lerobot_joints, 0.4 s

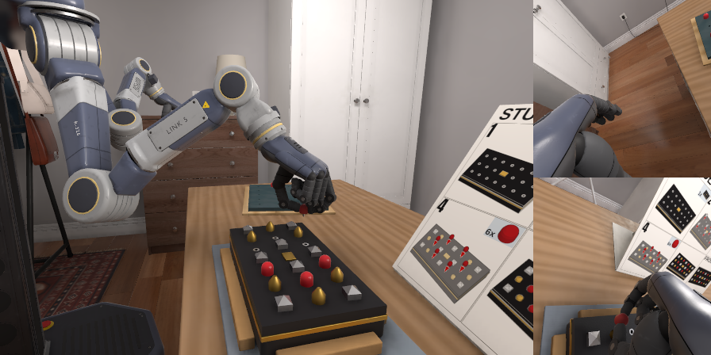R joints 73 33 -32 97 9 -88 15, 413 -569 82, 0 0 -100, 63 -78 0, 4, tips 18 33 106, 18 59 108, 6 45 64, -10 43 57, -22 41 52. L joints -59 58 65 135 -44 -108 -47, 401 175 194, 0 -1 -100, -100 0 0, 96, tips 15 12 123, 21 -106 124, 4 -106 125, -13 -107 122, -28 -104 102. Torso joints 454. Base. Camera 108 -942 248, 51 83 -21, 85 -52 0
{"right_j1.pos": 72.6, "right_j2.pos": 32.9, "right_j3.pos": -32.2, "right_j4.pos": 97.3, "right_j5.pos": 9.3, "right_j6.pos": -87.7, "right_j7.pos": 15.1, "right_grip.pos": 4, "right_thumb_x.pos": 18.1, "right_thumb_y.pos": 33.3, "right_thumb_z.pos": 106.0, "right_index_x.pos": 18.2, "right_index_y.pos": 59.2, "right_index_z.pos": 107.8, "right_middle_x.pos": 6.3, "right_middle_y.pos": 44.5, "right_middle_z.pos": 64.2, "right_ring_x.pos": -9.9, "right_ring_y.pos": 42.8, "right_ring_z.pos": 57.1, "right_little_x.pos": -21.8, "right_little_y.pos": 40.8, "right_little_z.pos": 52.5, "left_j1.pos": -58.5, "left_j2.pos": 58.5, "left_j3.pos": 64.9, "left_j4.pos": 134.6, "left_j5.pos": -44.4, "left_j6.pos": -108.1, "left_j7.pos": -47.2, "left_grip.pos": 100, "left_thumb_x.pos": 15.1, "left_thumb_y.pos": 12.0, "left_thumb_z.pos": 123.1, "left_index_x.pos": 21.1, "left_index_y.pos": -105.7, "left_index_z.pos": 124.2, "left_middle_x.pos": 4.0, "left_middle_y.pos": -106.2, "left_middle_z.pos": 125.3, "left_ring_x.pos": -12.5, "left_ring_y.pos": -106.9, "left_ring_z.pos": 121.5, "left_little_x.pos": -28.1, "left_little_y.pos": -104.4, "left_little_z.pos": 102.2, "t1.pos": 454.3, "forward.pos": 0.0, "left.pos": 0.0, "turn_left.pos": 0.0}

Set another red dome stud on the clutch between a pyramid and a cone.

{"right_j1.pos": 77.4, "right_j2.pos": 33.7, "right_j3.pos": -30.1, "right_j4.pos": 93.1, "right_j5.pos": 12.9, "right_j6.pos": -84.0, "right_j7.pos": 8.4, "right_grip.pos": 0, "right_thumb_x.pos": 18.2, "right_thumb_y.pos": 35.8, "right_thumb_z.pos": 104.5, "right_index_x.pos": 19.2, "right_index_y.pos": 55.5, "right_index_z.pos": 105.5, "right_middle_x.pos": 6.3, "right_middle_y.pos": 44.6, "right_middle_z.pos": 64.9, "right_ring_x.pos": -10.0, "right_ring_y.pos": 43.0, "right_ring_z.pos": 57.0, "right_little_x.pos": -21.5, "right_little_y.pos": 40.8, "right_little_z.pos": 52.5, "left_j1.pos": -58.5, "left_j2.pos": 58.5, "left_j3.pos": 64.9, "left_j4.pos": 134.5, "left_j5.pos": -44.4, "left_j6.pos": -108.1, "left_j7.pos": -47.2, "left_grip.pos": 100, "left_thumb_x.pos": 15.1, "left_thumb_y.pos": 12.0, "left_thumb_z.pos": 123.1, "left_index_x.pos": 21.1, "left_index_y.pos": -105.7, "left_index_z.pos": 124.2, "left_middle_x.pos": 4.0, "left_middle_y.pos": -106.2, "left_middle_z.pos": 125.3, "left_ring_x.pos": -12.5, "left_ring_y.pos": -106.9, "left_ring_z.pos": 121.5, "left_little_x.pos": -28.1, "left_little_y.pos": -104.4, "left_little_z.pos": 102.2, "t1.pos": 454.0, "forward.pos": 0.1, "left.pos": -0.2, "turn_left.pos": 0.0}
